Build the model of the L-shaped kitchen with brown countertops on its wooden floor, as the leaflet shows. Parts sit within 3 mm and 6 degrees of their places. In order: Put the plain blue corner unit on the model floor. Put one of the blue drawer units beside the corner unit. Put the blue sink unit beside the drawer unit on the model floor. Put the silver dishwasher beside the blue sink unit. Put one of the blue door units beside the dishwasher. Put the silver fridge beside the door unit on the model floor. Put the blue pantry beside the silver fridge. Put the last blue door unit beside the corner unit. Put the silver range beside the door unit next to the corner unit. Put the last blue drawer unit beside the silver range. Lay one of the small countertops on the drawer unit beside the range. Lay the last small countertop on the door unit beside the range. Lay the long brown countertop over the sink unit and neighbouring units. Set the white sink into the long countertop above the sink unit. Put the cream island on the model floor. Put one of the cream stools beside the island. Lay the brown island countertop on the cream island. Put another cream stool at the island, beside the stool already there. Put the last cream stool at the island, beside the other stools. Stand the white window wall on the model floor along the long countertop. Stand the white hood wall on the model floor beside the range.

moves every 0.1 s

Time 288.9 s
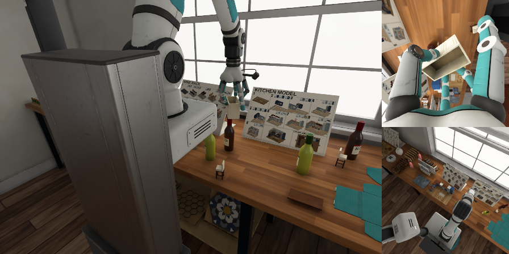C526 R540579465500600500400500501048t500467646i591470645m519526646r481526646l410471645e503443405

R443502527500480501500
R443502527501479501500
R444502527501479501500m499489496r502488496
R444501528501479501500
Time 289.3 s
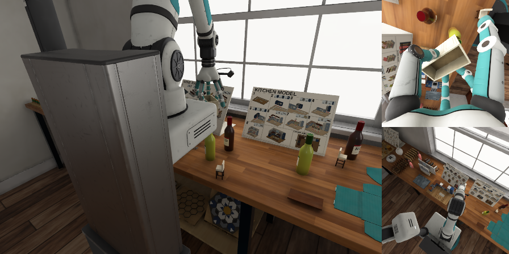C526 R516580478500600500404500471048t500467646i591470645m519526646r481526646l410471645e495443410

R444501528501479501500
R444502528501479501500
R444502527501479501500
R444501527501480501500
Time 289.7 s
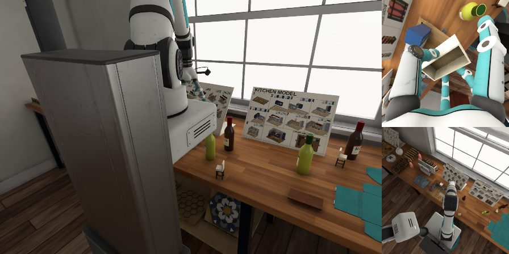C526 R492581490500600500418500442048t500467647i591470645m519526646r481526646l410471645e486446417

R444501528501481501500
R445503528501482501500
R447511526500484501500t500515494m499490497r501489496
R453522523501486501500
